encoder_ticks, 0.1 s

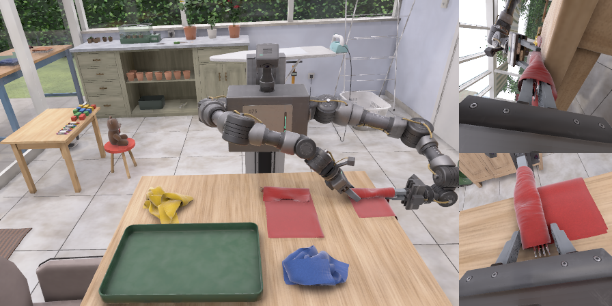R joints 102 -18 -107 80 -27 6 105, 429 313 20, -3 71 -71, 100 4 -1, 55. L joints 57 73 -75 72 -70 89 92, 422 441 8, 6 -100 4, 0 -4 -100, 11. Torso joints 493. Base. Camera 1459 -66 756, -88 -7 -48, -6 100 -4
3208,1844,834,2958,1743,2120,3245,55,2701,2884,1196,2868,1254,3059,3093,11,493,0,0,2048

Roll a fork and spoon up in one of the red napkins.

3208,1843,834,2957,1742,2119,3245,52,2700,2884,1196,2868,1254,3059,3093,11,493,0,0,2048
